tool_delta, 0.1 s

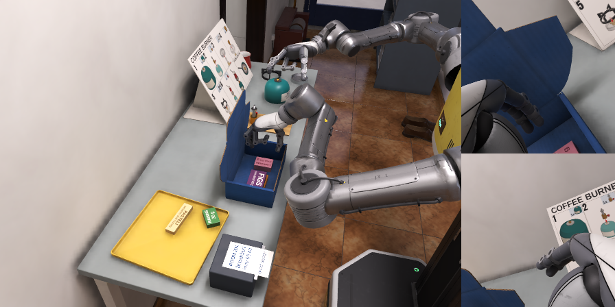R 192 616 1146, -38 50 -78, -90 0 44, 104, tips 9 -10 133, 26 112 135, 6 113 135, -11 43 71. L 113 772 942, 0 100 0, 96 0 -27, 69, tips 12 -8 134, 26 -92 135, 7 -93 135, -11 -43 71. Base. Camera 875, 0 65 76, 100 0 0

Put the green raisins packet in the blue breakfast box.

R501500500500500500500t500500500m500500500r500500501 L457505484500500500492t501497500i500505500m500505500r500499500 B500500500
